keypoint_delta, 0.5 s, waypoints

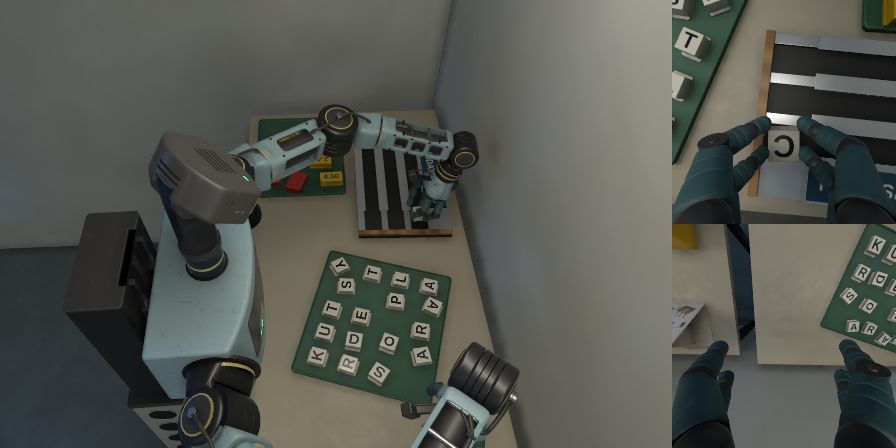R 183 860 245, 0 100 0, -8 0 100, 112, tips 19 -66 131, 19 66 131, -19 66 131, -19 -66 131. L 219 1092 874, -37 93 -6, -12 2 99, 25, tips 19 21 131, 19 -21 131, -19 -23 132, -19 23 132. Base. Camera 1162, 0 80 60, 100 0 0

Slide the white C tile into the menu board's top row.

R500500500t500500500i500500500m500500500r500500500 L502506505503498507494500516i500500500m500520493r500481494
